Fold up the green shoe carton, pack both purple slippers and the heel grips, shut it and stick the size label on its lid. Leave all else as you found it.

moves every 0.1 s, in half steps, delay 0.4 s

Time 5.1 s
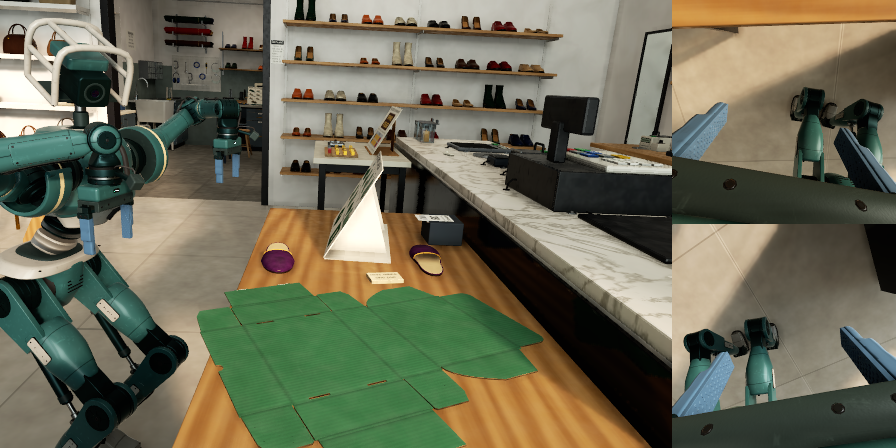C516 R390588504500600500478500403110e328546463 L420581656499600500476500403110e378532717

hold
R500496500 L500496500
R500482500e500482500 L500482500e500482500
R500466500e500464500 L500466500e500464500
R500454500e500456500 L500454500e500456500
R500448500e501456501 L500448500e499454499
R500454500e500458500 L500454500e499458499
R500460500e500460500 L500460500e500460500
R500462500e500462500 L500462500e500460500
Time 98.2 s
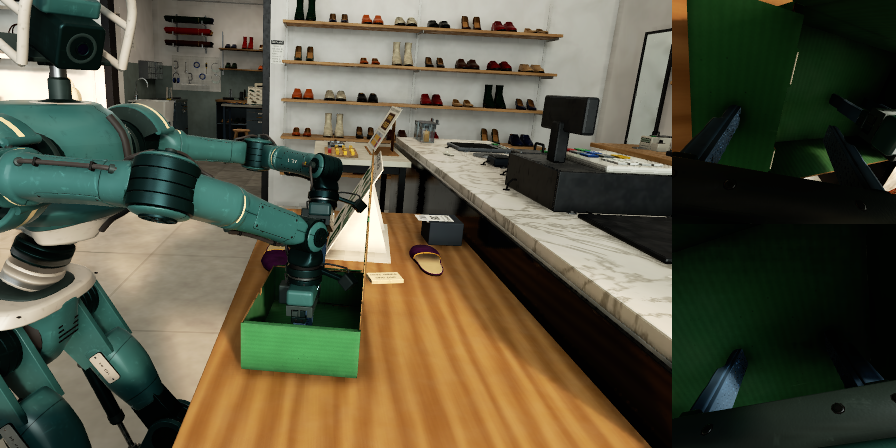C516 R494621469500600500490500401080e448538416 L497599514496591459491459409085e453551596

L501536469470502503500
L497540465472502504494
L496544459472502504500
L496548453473502503493
L495558455486504504500
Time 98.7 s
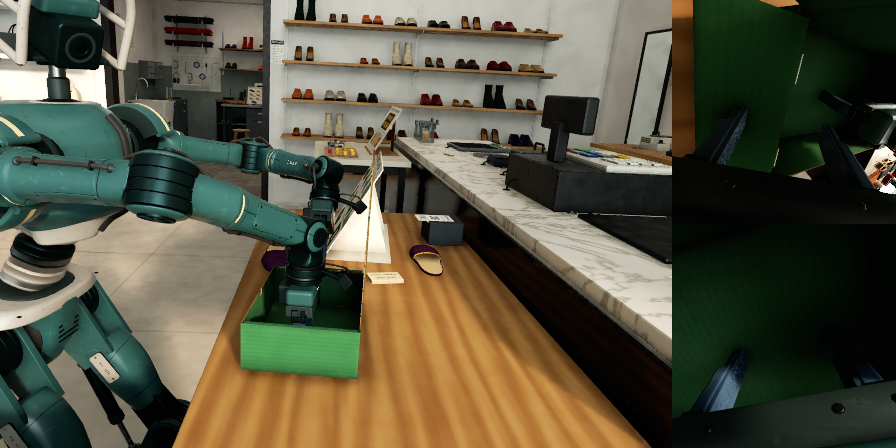C516 R494621469501600500490500401079e448538416 L497598515496583445492445417073e449554600

R507506498 L507506498501500501500
R507506498500500503500
L505506494489500501500
hold
L498506493
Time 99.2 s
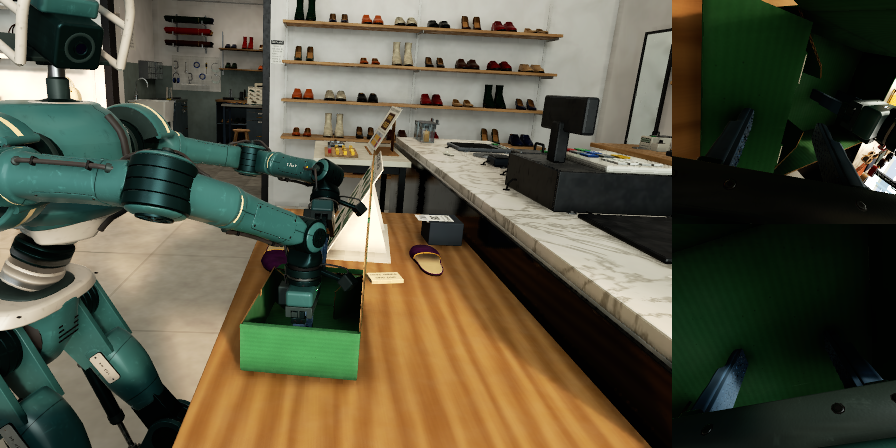C516 R494621468500600501490501401080e448538415 L498598515495582443493443418061e448554600

hold
R499508501 L497504495497500500460
R499514501 L497498497496498502460
R499520501 L497490500494498500474
R499522501 L500484503494498500500
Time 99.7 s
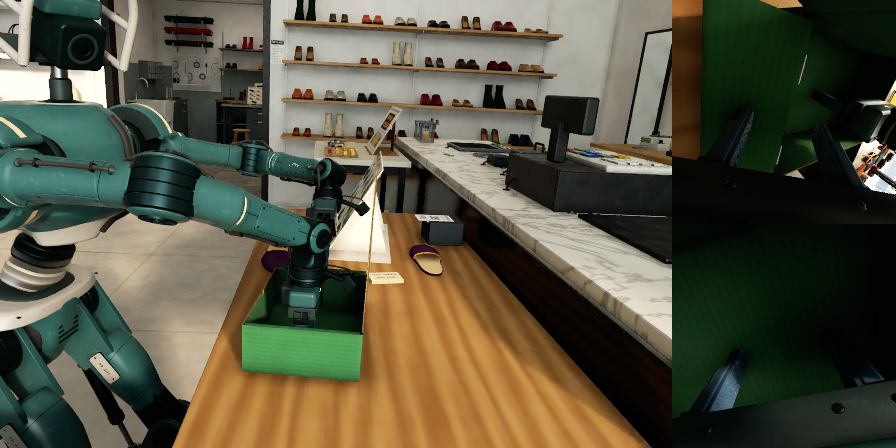C516 R495621468500600500489500401080e448538415 L499597515496580440493440421061e448555600

R499522501500500500500 L500482503496498502505
L500482503497498503500
L502482504497496503516
L504482504
L504480504497498500516
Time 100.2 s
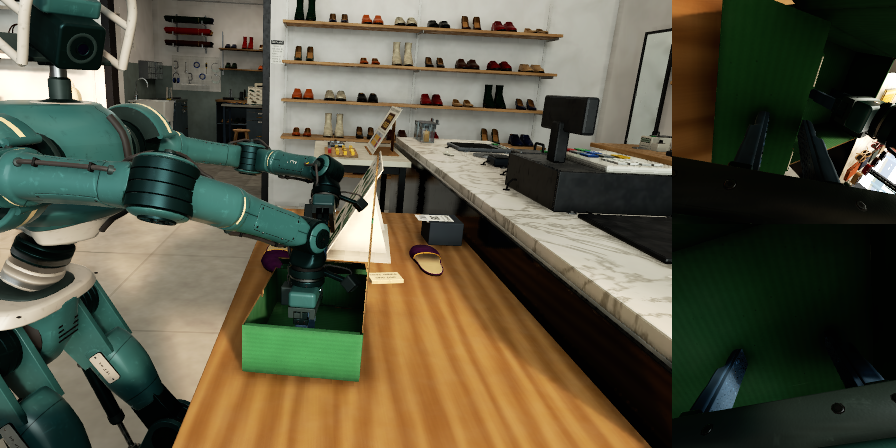C516 R495621468500600500489500401080e448538415 L498593515497578437494437422039e447554602

L503480503497498500500
L502482504497498500516
L502482504496496502500
L502482504496496502516
L503480503
